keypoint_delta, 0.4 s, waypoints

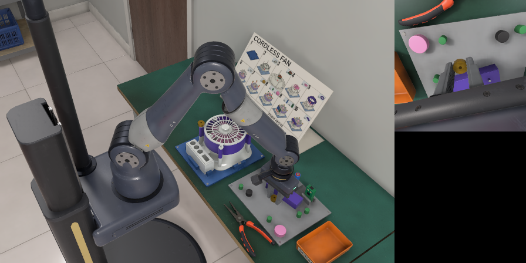R 249 1062 746, 0 100 1, -67 0 74, 24. Base. Camera 1128, 0 72 70, 100 -1 0

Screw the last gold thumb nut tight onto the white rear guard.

R455470548491499532509499469 B500500500
